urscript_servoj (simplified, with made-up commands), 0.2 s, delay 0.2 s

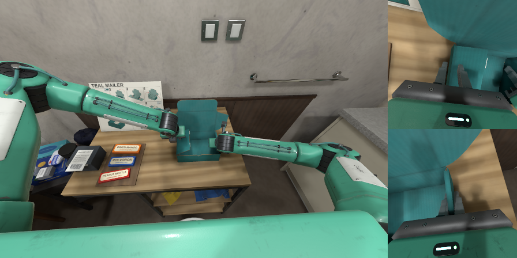R joints 55 42 -84 116 22 -76 80, 573 -158 32, 61 -1 -79, -1 -100 0, 9. L joints 101 24 -122 113 62 -59 99, 560 66 103, 39 -5 -92, -2 -100 5, 25. Torso joints 657. Base. Camera 131 -4 647, 67 -4 -74, -5 -100 0
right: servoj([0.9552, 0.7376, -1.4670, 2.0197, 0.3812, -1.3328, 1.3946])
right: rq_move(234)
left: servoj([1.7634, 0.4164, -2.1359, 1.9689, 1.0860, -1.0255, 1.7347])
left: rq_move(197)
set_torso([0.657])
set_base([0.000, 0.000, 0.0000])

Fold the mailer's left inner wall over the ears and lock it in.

right: servoj([0.9443, 0.7332, -1.4723, 2.0074, 0.3678, -1.3162, 1.4029])
right: rq_move(246)
left: servoj([1.7292, 0.3520, -2.1612, 1.9230, 1.0293, -1.0595, 1.7914])
left: rq_move(108)
set_torso([0.655])
set_base([0.000, 0.000, 0.0001])
